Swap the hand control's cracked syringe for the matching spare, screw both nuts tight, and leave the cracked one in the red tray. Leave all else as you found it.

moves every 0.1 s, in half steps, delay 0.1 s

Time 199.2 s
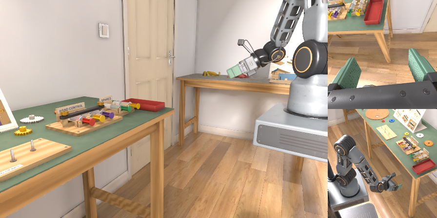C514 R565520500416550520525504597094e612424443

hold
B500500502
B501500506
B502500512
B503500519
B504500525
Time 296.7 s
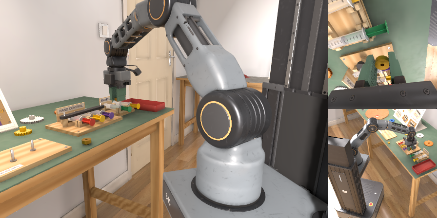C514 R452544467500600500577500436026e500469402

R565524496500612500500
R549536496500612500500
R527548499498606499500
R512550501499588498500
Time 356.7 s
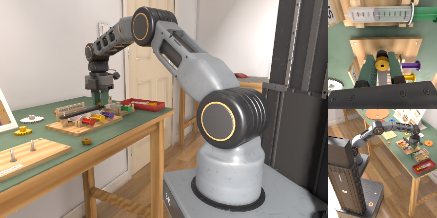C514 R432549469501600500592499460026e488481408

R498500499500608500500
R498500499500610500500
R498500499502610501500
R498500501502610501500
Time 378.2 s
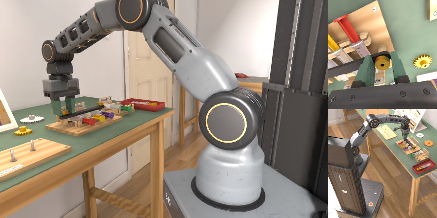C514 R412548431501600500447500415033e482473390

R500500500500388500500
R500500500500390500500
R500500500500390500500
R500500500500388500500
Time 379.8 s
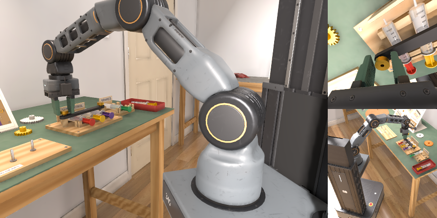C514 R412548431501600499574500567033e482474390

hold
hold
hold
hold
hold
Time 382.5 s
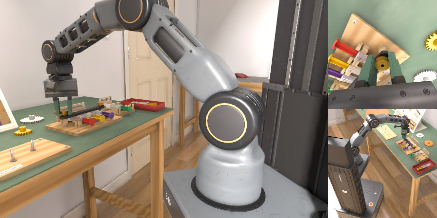C514 R413548431501600500403501474025e482473390

R499500502500612500500
R499500502500612500500
R499500502500610500500
R499500502500612500500
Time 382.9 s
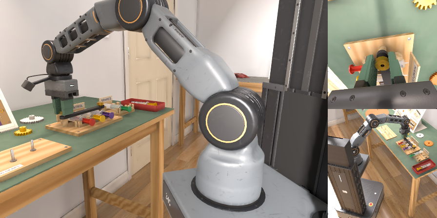C514 R412548431501600500415501553025e482474390

R499500502500612500500
R499500502500612500500
R501500502500612500500
R501500502500604500510
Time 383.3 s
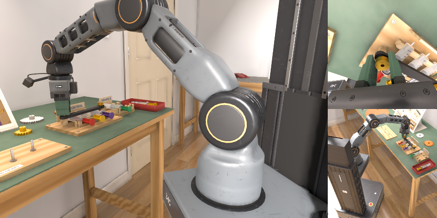C514 R412548431501600500492501600025e482474390

R502500501500564500508
R500500500500524500500
R500500500
hold
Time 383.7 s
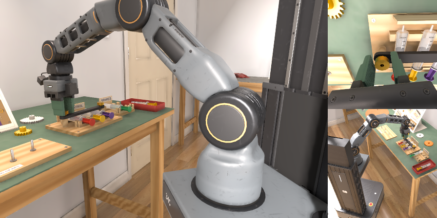C514 R412548431501600500531500595035e482474390

hold
hold
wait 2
R500500500500454500500
R500500500500410500500
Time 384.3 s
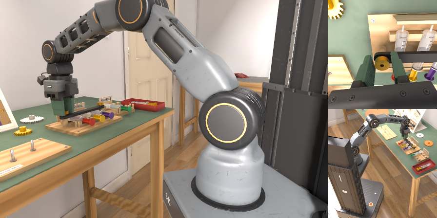C514 R412548431501600500531500595033e482474390

R500500500500394500500
R500500500500390500500
R500500500500392500500
R500500500500392500500
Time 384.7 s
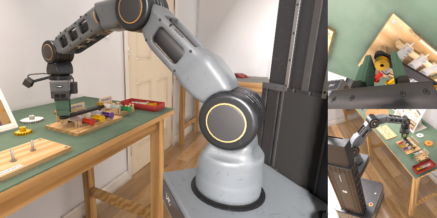C514 R412548431501600500460501592033e482474390

R500500500500392500500
R500498500500392500500
R500498500500392500500
R500500500500392500500
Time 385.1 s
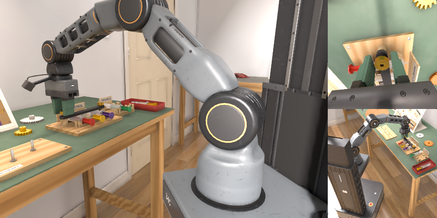C514 R412548431501600500406501535033e482474390

R500500500500390500500
R500500500500390500500
R500500500500392500500
R500500500500392500500
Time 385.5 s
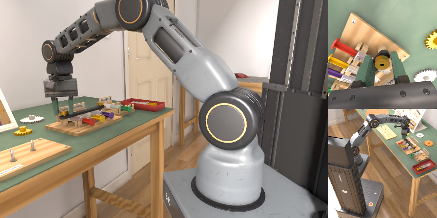C514 R412548431501600500410500456033e482474390

R500500500500390500500
R500500500500390500500
R500500500500392500500
R500500500500392500500
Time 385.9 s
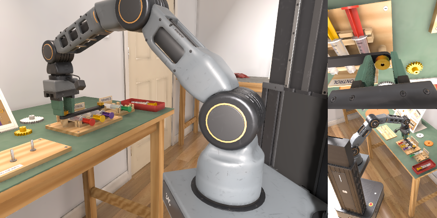C514 R412548431501600499479500402033e482474390

R500500500500392500500
R500500500500392500500
R500500500500392500500
R500500500500390500500
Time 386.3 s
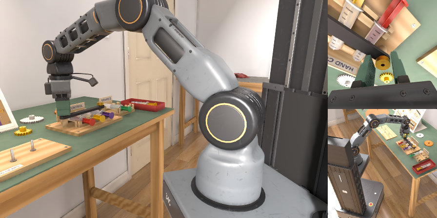C514 R412548431501600499546499411033e482474390

R500500500500390500500
R500500500500392500500
R500500500500392500500
R500500500500398500500
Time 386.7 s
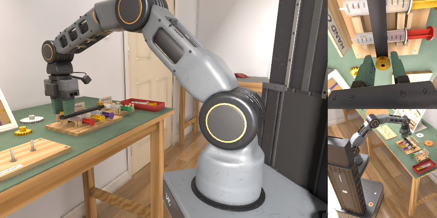C514 R412548431501600499598499482033e482474390

R500500500499436502500
hold
R500498500500498500500
R500498500502500501483
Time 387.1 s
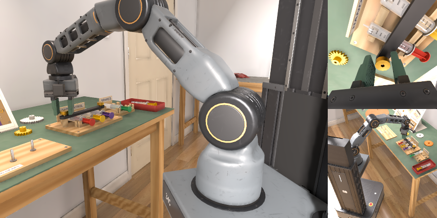C514 R412548431501600499598500521033e482474390

hold
R500500500500500500500
hold
hold
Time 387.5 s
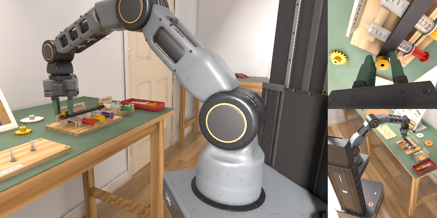C514 R412548431501600500598500521026e482474390

hold
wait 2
R500502500500544500500
R500502500500590500500
R500502500500610500500
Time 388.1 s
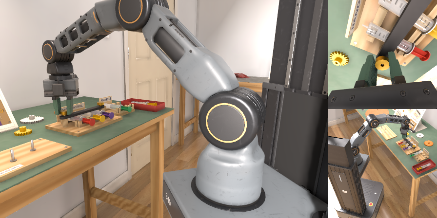C514 R412548431501600500600499510026e482474390

R498502499500608500500
R498502499500608500500
R498502499500608500500
R498502499500610500500
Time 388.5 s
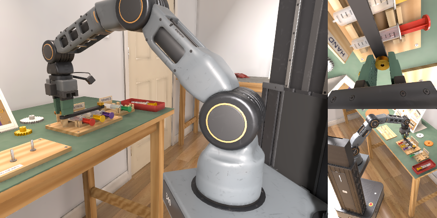C514 R413548431501600500569499428026e482473390

R498502499500610500500
R498502501500608500500
R498502501500608500500
R498502501500608500500
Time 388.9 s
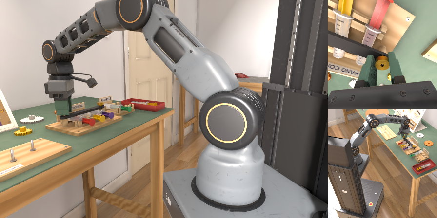C514 R413548431501600500495500400026e482473390

R498502501500610500500
R498502501500608500500
R498502501500608500500
R498502501500608500500
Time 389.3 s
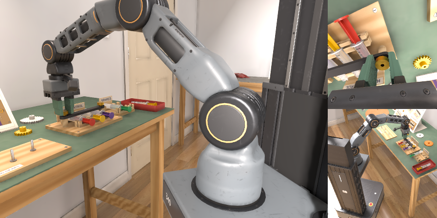C514 R413548431501600500425500434026e482473390

R498502501500610500500
R498502501500610500500
R499502502500610500500
R499502502500610500500
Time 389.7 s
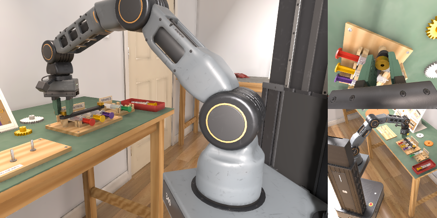C514 R413548431501600500400501498026e482474390

R499502502500608500500
R499502502500608500500
R499502502500608500500
R499502502500608500500
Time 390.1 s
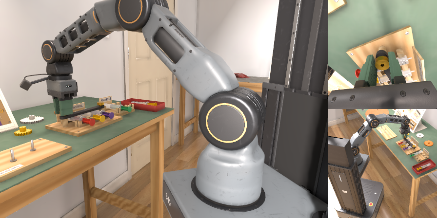C514 R412548431501600500438501578026e482474390

R499502502500608500500
R499502502500610500500
R501502502500602500510
R502502501500564500508
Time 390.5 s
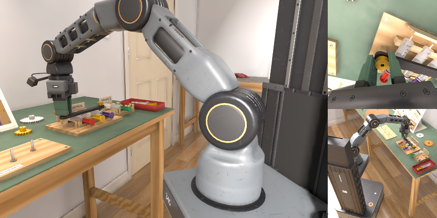C514 R412548431501600500503500600026e482474390

hold
hold
hold
hold
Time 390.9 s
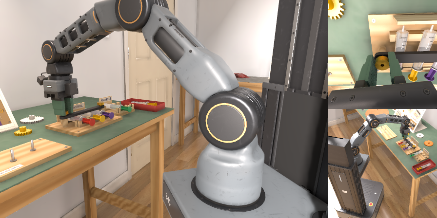C514 R412548431501600500531500595026e482474390

hold
R500500500
R498498499500500500500
hold
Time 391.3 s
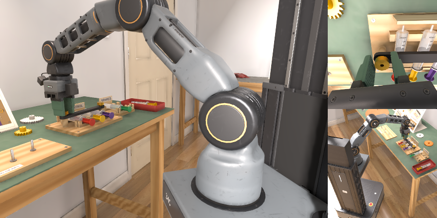C514 R412548431501600500531500595034e482474390

R500500500
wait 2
R500500500500456500500
R500500500500410500500
R500500500500392500500
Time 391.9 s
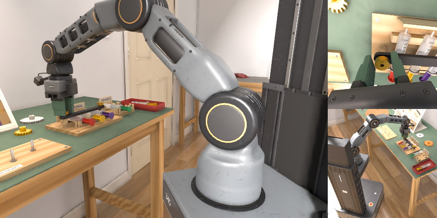C514 R412549431501600500510500600034e482474390

R500500500500392500500
R500500500500392500500
R500500500500390500500
R500500500500392500500
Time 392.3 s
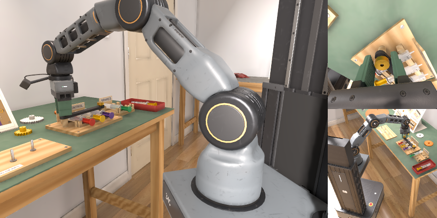C514 R412549431501600500435501576034e482474390

R500500500500392500500
R500500500500390500500
R500500500500392500500
R500500500500392500500
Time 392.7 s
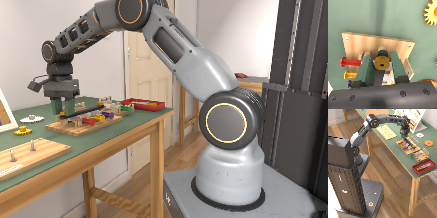C514 R412549431501600500400501505034e482474390

R500500500500392500500
R500500500500392500500
R500500500500392500500
R500500500500390500500
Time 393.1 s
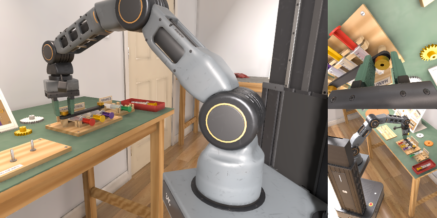C514 R412549431500600500434500425034e482474390

R500500500500392500500
R500500500500392500500
R500500500500392500500
R500500500500392500500
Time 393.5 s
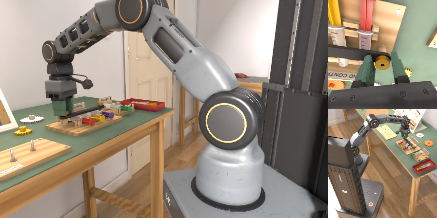C514 R412549431500600499498499400034e482474390

R500500500500390500500
R500500500502390501500
R500500500502392501500
R500498500500390500500
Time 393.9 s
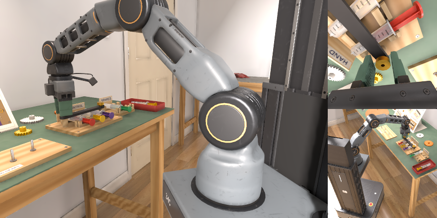C514 R412549431500600500571499430034e482474390

R500500500500390500500
R500500500500390500500
R500500500500398500500
R500500500500438500500
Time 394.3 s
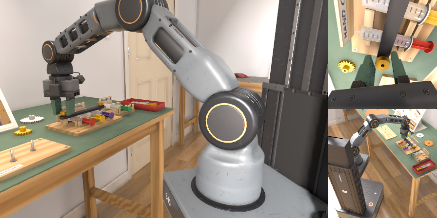C514 R412549431501600499600499502034e482474390

R500500500500476500500
hold
R500500500500500500483
hold
hold
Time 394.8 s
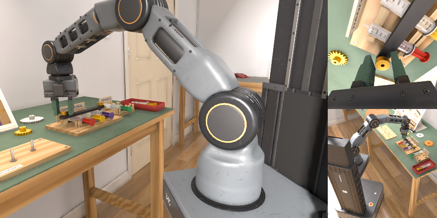C514 R412549431501600499598499521034e482474390

hold
hold
hold
hold
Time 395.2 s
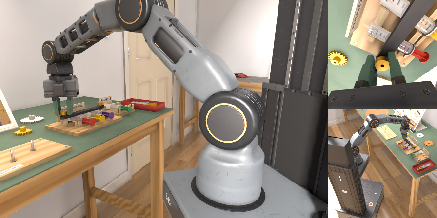C514 R412549431501600499598499521026e482474390

hold
R500500500500546500500
R500500500500590500500
R500500500500606500500
R498500499500608500500
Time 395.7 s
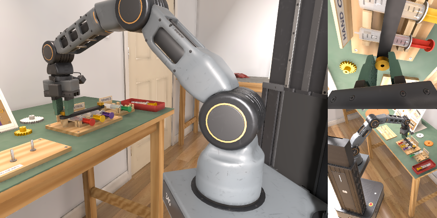C514 R413549431501600499598499480026e482474390

R498500499500610500500
R498500499500610500500
R498500499500608500500
R498500499500610500500
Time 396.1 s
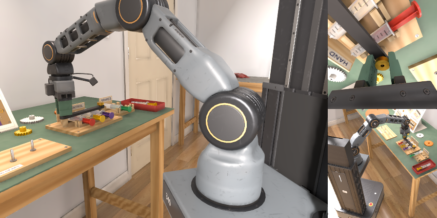C514 R413549431501600499545499410026e482474390

R498500501500610500500
R498500501500608500500
R498500501500608500500
R498500501500608500500
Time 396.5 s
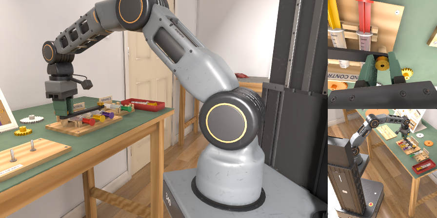C514 R413549431501600500475500403026e482473390

R498500501500608500500
R498500501500608500500
R498500501500608500500
R498500501500606500500
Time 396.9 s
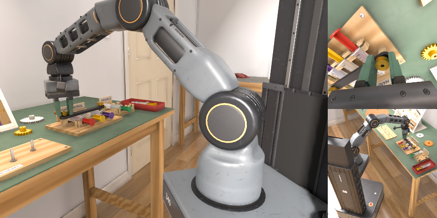C514 R413549431501600500409500460026e482473390

R498500501500608500500
R499500502500608500500
R499500502500610500500
R499500502500610500500
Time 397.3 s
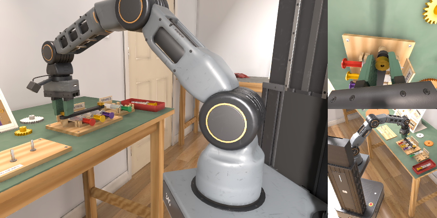C514 R412549431501600500404501528026e482473390

R499500502500608500500
R499500502500608500500
R499500502500608500500
R499500502500608500500
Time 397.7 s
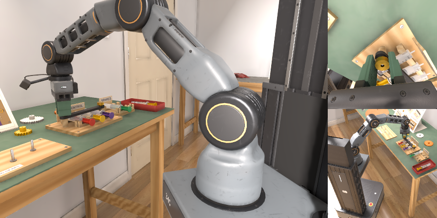C514 R412549431501600500463500593026e482474390

R499500502500608500500
R499500502500602500510
R500498500500564500508
R500498500500524500500
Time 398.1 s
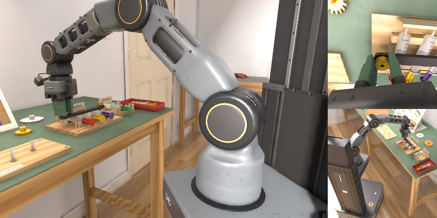C514 R412549431501600500529500596026e482474390

hold
hold
hold
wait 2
R500502500500452500500
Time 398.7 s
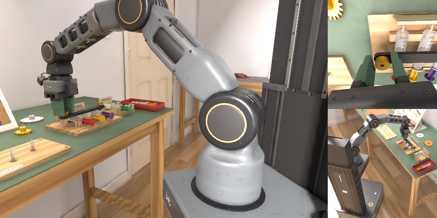C514 R412549431501600500531500595034e482474390

R500502500500406500500
R500500500500388500500
R500498500500386500500
R500500500500388500500
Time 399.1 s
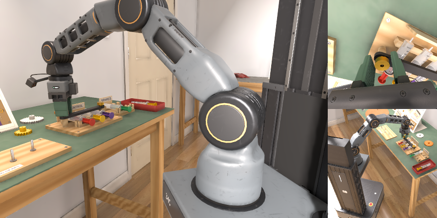C514 R412549431501600500467500594034e482474390

R500500500498388499500
R500500500498386499500
R502500501500388500500
R502500501500388500500
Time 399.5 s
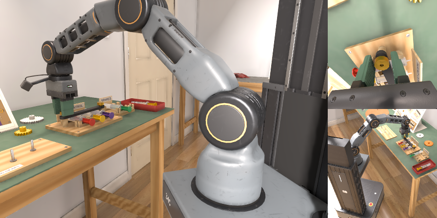C514 R412549431501600499408501539034e482474390

R500500500500386500500
R498500499500386500500
R500500500500386500500
R500500500500386500500
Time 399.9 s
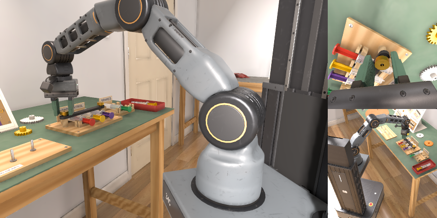C514 R412549431501600500410501457034e482474390

R500500500500388500500
R500500500500388500500
R500500500500388500500
R500500500500386500500
